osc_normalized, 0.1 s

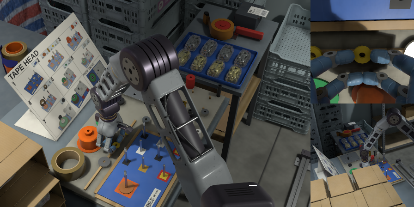R 788 -236 27, 1 0 -100, 0 100 0, 20, tips 18 -17 131, 18 18 130, -18 6 130, -18 -6 130. Base. Camera 232 489 1169, 32 -61 -72, -89 -46 0

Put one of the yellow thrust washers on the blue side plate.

[-0.015, 0.000, 0.092, 0.000, 0.003, -0.014, 0.92, 0.000, 0.000, 0.000, 0.000, 0.000, 0.000, 0.000, 0.000, 0.000, 0.000, 0.000, 0.000, 0.000, 0.000, 0.000]
